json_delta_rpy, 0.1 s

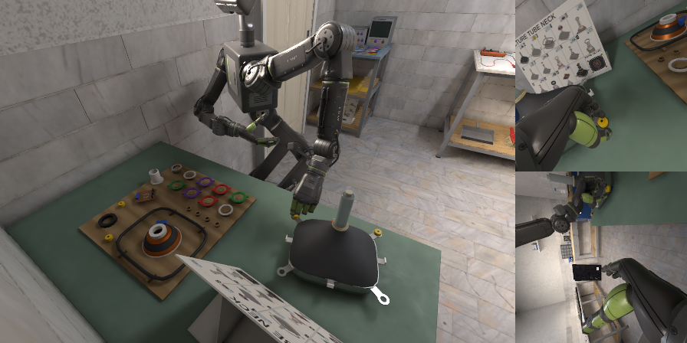R 12 255 173, -94 10 34, -12 80 -59, 96, tips 15 -12 123, 21 106 124, 4 106 125, -13 107 122, -28 104 102. L 68 615 61, 20 -6 -98, -69 -72 -9, 12, tips 15 -25 125, 16 -60 123, 7 -43 74, -10 -40 66, -22 -39 59. Base. Camera 339 1089 650, -24 -75 -62, -95 32 -3

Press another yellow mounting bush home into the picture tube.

{"right": {"position": {"x": 0.3, "y": 0.9, "z": -0.3}}, "left": {"position": {"x": -0.4, "y": 2.9, "z": 2.1}, "grip": 0.23, "index": {"index_x": -0.2, "index_y": -1.6, "index_z": 0.2}}}
